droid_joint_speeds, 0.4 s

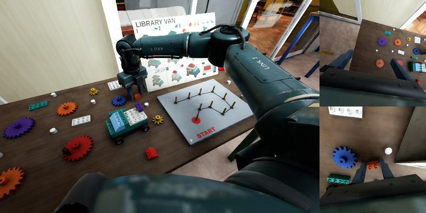R joints 95 25 -101 75 -84 82 29, 548 -132 19, 0 0 -100, 35 -94 0, 40. L joints 16 106 29 111 107 -94 28, 369 401 340, 56 1 -83, 0 -100 -1, 110. Torso joints 229. Base. Head -26 46. Camera 102 -35 398, 63 -30 -72, -44 -90 0

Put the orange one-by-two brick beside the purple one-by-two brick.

[0.00, 0.00, 0.00, 0.00, 0.00, 0.00, 0.00, 0.82, 0.00, 0.00, 0.00, 0.00, 0.00, 0.00, 0.00, 0.00, 0.000, 0.000, 0.000, 0.000, 0.00, 0.00]
